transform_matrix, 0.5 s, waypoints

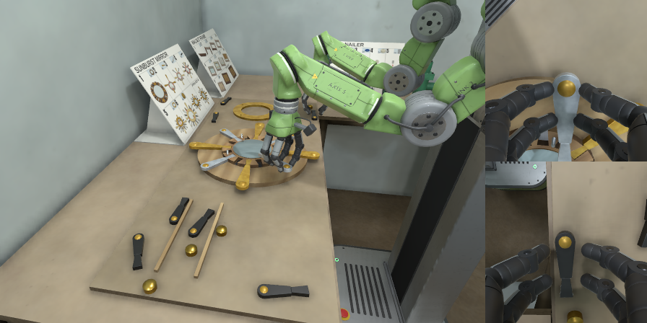R 305 -353 855, 0 0 -100, 100 3 0, 31, tips 18 -23 147, 18 24 147, -18 23 147, -18 -24 147. L 413 134 887, 0 1 -100, 64 77 1, 24, tips 18 20 146, 18 -20 146, -18 -16 145, -18 16 145. Base. Camera 398 822 1304, 15 -84 -52, -98 -17 0
right matrix: -0.035 0.999 -0.001 0.305 0.999 0.035 0.004 -0.353 0.004 -0.001 -1.000 0.855; gripper: 0.031; thumb: 0.018 -0.023 0.147; index: 0.018 0.024 0.147; middle: -0.018 0.023 0.147; ring: -0.018 -0.024 0.147
left matrix: -0.766 0.643 0.000 0.413 0.643 0.766 0.012 0.134 0.007 0.009 -1.000 0.887; gripper: 0.024; thumb: 0.018 0.020 0.146; index: 0.018 -0.020 0.146; middle: -0.018 -0.016 0.145; ring: -0.018 0.016 0.145
base: 0.000 0.000 0.000

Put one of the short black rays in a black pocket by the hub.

right matrix: -0.035 0.999 -0.001 0.305 0.999 0.035 0.005 -0.353 0.005 -0.001 -1.000 0.855; gripper: 0.030; ring: -0.018 -0.024 0.146
left matrix: -0.709 0.706 0.002 0.404 0.706 0.709 -0.003 0.105 -0.003 -0.001 -1.000 0.865; gripper: 0.009; thumb: 0.018 0.007 0.141; index: 0.018 -0.002 0.139; middle: -0.018 -0.005 0.141; ring: -0.018 0.004 0.140
